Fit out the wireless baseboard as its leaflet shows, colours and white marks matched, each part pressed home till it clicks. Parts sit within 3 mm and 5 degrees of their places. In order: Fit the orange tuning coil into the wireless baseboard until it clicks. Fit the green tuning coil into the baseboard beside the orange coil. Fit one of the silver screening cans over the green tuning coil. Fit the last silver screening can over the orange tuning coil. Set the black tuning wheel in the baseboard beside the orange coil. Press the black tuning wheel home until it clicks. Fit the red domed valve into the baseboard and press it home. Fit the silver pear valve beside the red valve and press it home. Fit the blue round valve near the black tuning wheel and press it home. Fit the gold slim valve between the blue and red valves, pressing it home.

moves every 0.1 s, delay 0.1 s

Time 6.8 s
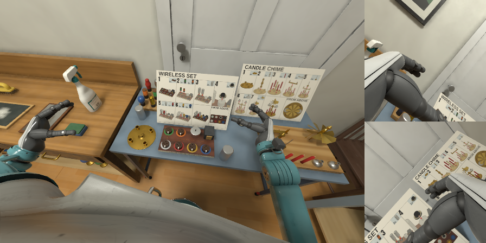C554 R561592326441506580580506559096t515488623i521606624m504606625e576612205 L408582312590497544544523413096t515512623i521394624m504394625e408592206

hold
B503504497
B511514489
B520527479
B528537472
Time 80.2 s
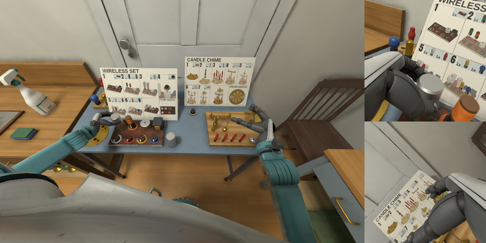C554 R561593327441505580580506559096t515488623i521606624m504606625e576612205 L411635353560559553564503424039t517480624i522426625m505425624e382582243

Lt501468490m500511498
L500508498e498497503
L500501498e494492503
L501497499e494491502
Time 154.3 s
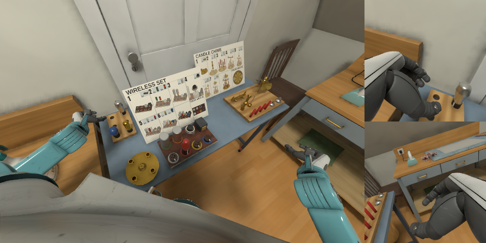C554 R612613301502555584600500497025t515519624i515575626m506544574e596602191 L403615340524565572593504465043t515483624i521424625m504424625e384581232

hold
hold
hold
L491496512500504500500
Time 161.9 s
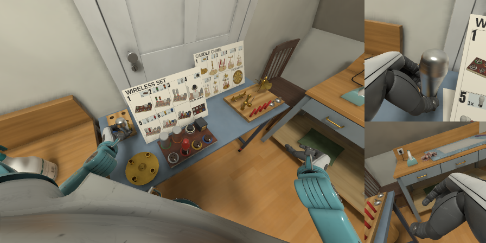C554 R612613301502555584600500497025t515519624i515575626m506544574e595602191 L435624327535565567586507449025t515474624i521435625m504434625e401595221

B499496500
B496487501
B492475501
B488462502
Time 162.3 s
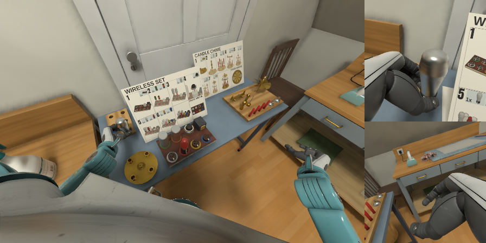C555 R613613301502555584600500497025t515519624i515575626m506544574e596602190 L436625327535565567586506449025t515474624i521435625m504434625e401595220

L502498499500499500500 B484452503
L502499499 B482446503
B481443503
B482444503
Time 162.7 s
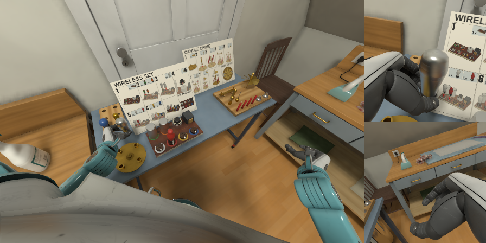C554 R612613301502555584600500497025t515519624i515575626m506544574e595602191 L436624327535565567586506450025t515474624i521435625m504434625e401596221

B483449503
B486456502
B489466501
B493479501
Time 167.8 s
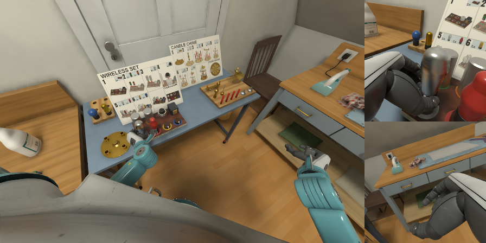C554 R612613301502555584600500497025t515519624i515575626m506544574e595602191 L448642335511566574598506480025t517474624i522434625m504434625e425611236

L500499500t500501500i500499500m500499500
L500499500t500501500i500498500m500498500
L500499500t500501500i500498500m500498500
L500498500500499500500t500502500i500497500m500497500
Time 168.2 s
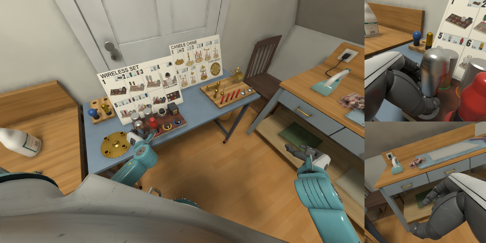C554 R612613301502555584600500497025t515519624i515575626m506544574e595602191 L448641334510566574598506481030t517476624i522432626m504432626e426611235

L500495500499497498500t501503500m500497500
L500492500499495495500t501502500
L501494500t499500500i500498500m500498500
L500497500
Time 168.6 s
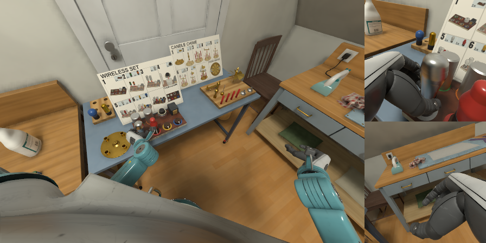C554 R612613301502555584600500497025t515519624i515575626m506544574e595602191 L448639334510566574599502486034t517479624i522429626m504429626e428612236

Li499499500
Lt499497500i499504500m500504500
Lt499492500i499510500m501509500
Lt499498500i500502500m501501500
Lt500489498i500507498m500503499
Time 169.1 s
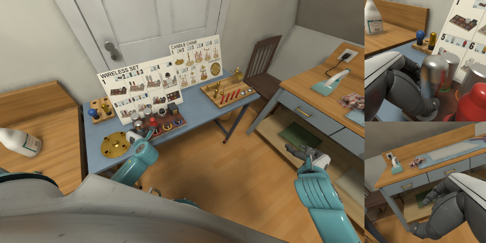C554 R612613301502555584600500497025t515519624i515575626m506544574e595602191 L448639334509566574599502486027t515475625i521433626m504433626e428612236

Lt502479494i500512496m500506497
Lt503472490i499517494m500509496
hold
Lt502473491i499518494m500510497
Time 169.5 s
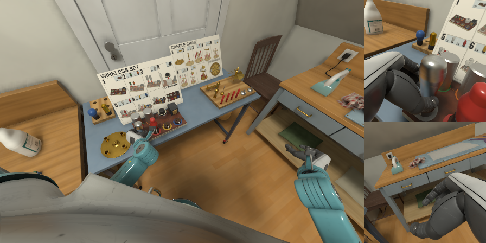C554 R612613301502555584600500497025t515519624i515575626m506544574e595602191 L448639334510566574599502485023t516472624i521434625m504433625e428612236

L500500500
L500501500
L500502500t502473490
L500505500500502500500
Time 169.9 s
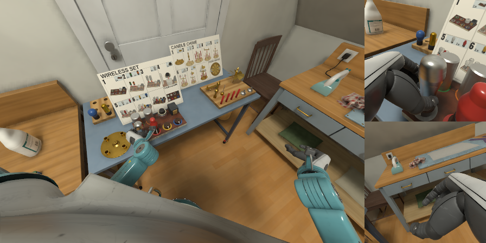C554 R612613301502555584600500497025t515519624i515575626m506544574e595602191 L448639334510566574599502485023t516472624i521435625m504433625e428612236

L499507500500504500500
L499511499499506500500
L499513499499506499500
L500515499498505499500
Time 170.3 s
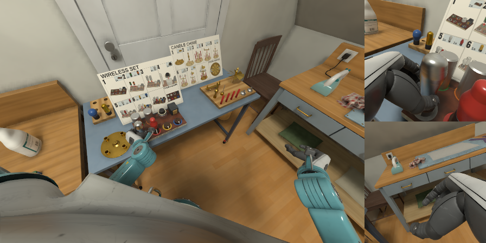C554 R612613301502555584600500497025t515519624i515575626m506544574e595602191 L448640335515565574598502479023t519471624i521434625m504433625e424611235

L500516499498504500500e490497501
L500516499
L499516499
hold
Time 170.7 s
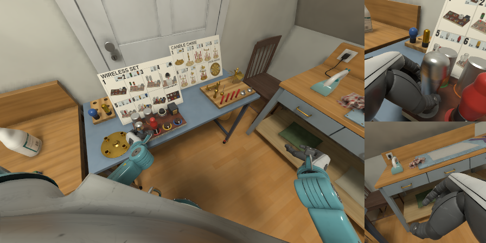C554 R612613301502555584600500497025t515519624i515575626m506544574e595602191 L448642335517565574597502475022t522471624i522435625m504434625e421610235

hold
L499509500
L500505500497498500500
L500501500498496500500
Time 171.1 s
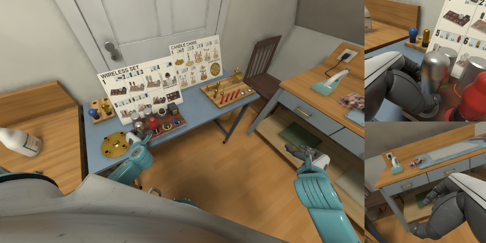C554 R612613301502555584600500497025t515519624i515575626m506544574e595602191 L448642334517566574597502476022t521471624i522435625m504433625e422610235

L500498500499495500500
L500498500499496500500
Lt500474491
hold
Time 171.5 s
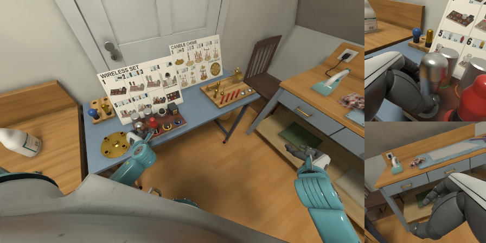C554 R612613301502555584600500497025t515519624i515575626m506544574e595602191 L449641334513567573598502481022t519471624i521435625m503433625e425611235

hold
L499503500500501500500
L499506500500503500500
L499507500500503500500
L499508500t500480494i499513496m501507498
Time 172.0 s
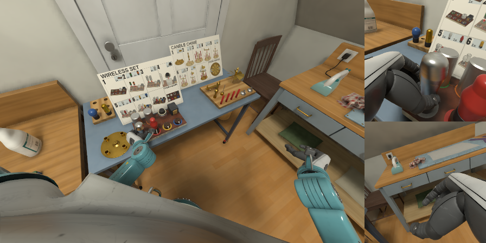C554 R612613301502555584600500497025t515519624i515575626m506544574e595602191 L448642335515566573598502478022t520472624i521435625m503433625e423611235

Lt499493498i500504499m500502499
Lt499500500i500499500m500499500
Lt498501500i500498500m500498500
L500504501t498501500i499498500m500498501
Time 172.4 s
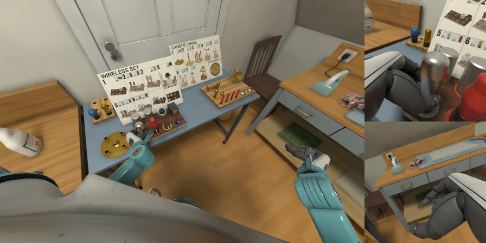C554 R612613301502555584600500497025t515519624i515575626m506544574e595602191 L448643334516566573597502477026t522474624i522434625m503432625e423611235

L500499500500499500500t498501500i500498500m500497501
L500497499500498500500t498505500i500495500m500494500
L500498500t496508500i500492500m500493500
Lt495508500
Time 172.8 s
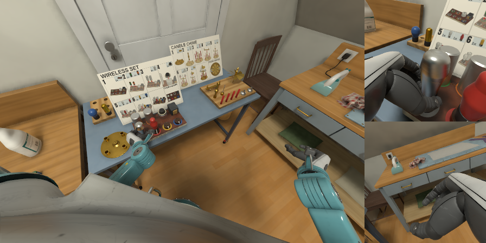C554 R612613301502555584600500497025t515519624i515575626m506544574e595602191 L448643334515567573598502479034t520478624i521430625m504428625e424611235

Lt496504500
hold
Lt499499500
L499495495
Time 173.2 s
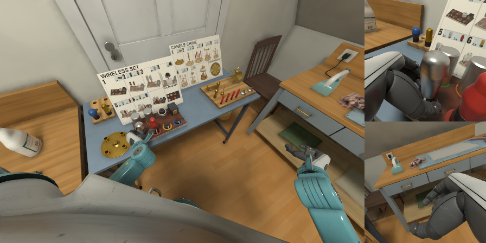C554 R612613301502555584600500497025t515519624i515575626m506544574e595602191 L448642334515567573598502479044t515483624i521424625m503424626e424611235

L498487486m501500500
L495480479500499500500e490494484
L492477477
L482480481500502500500t500504500i500495500m500496500
